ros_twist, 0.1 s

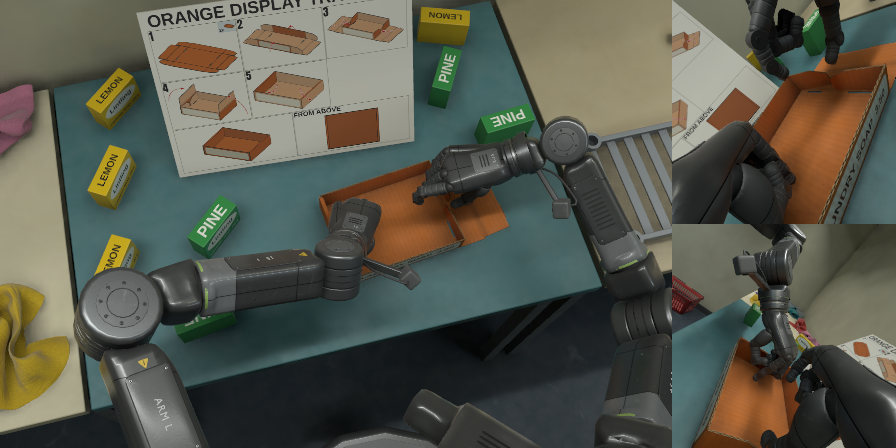R 527 -153 862, 1 44 -90, 2 90 44, 40, tips 16 8 121, 16 81 115, 6 44 74, -10 40 66, -22 39 60. L 516 -36 795, 10 -5 -99, -89 44 -11, 0, tips 21 -44 81, 17 -46 124, 6 -43 74, -10 -40 66, -22 -39 60. Base. Camera 104 102 1939, 36 -8 -93, -20 -98 1

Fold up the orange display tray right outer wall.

right_twist: {linear: {x: 0.054, y: -0.166, z: -0.035}, angular: {x: -0.61, y: 0.02, z: 0.00}}
right_gripper: {position: 0.032}
right_thumb: {thumb_x: 0.000, thumb_y: 0.008, thumb_z: 0.015}
right_index: {index_x: 0.000, index_y: 0.000, index_z: 0.000}
right_middle: {middle_x: 0.000, middle_y: 0.000, middle_z: 0.000}
right_ring: {ring_x: 0.000, ring_y: 0.000, ring_z: 0.000}
right_little: {little_x: 0.000, little_y: 0.000, little_z: 0.000}
left_twist: {linear: {x: 0.000, y: 0.000, z: 0.000}, angular: {x: 0.00, y: 0.00, z: 0.00}}
left_gripper: {position: 0.000}
left_thumb: {thumb_x: 0.000, thumb_y: 0.000, thumb_z: 0.000}
left_index: {index_x: 0.000, index_y: -0.013, index_z: 0.000}
left_middle: {middle_x: 0.000, middle_y: 0.000, middle_z: 0.000}
left_ring: {ring_x: 0.000, ring_y: 0.000, ring_z: 0.000}
left_little: {little_x: 0.000, little_y: 0.000, little_z: 0.000}
cmd_vel: {linear: {x: 0.000, y: 0.000}, angular: {z: 0.00}}
